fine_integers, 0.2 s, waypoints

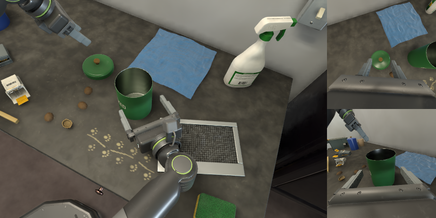R 594 74 101, 17 96 -21, 98 -17 0, 110. L 557 349 162, 50 0 -87, 0 -100 0, 55. Camera 440 -171 597, 34 37 -86, 81 -58 7
59403,7375,10077,-15066,-12598,-12126,11000,55693,34925,16200,30343,81,8121,5487

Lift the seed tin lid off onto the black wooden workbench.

58863,4511,11332,-15026,-12587,-12124,11000,55705,34930,16186,30345,80,8126,5487
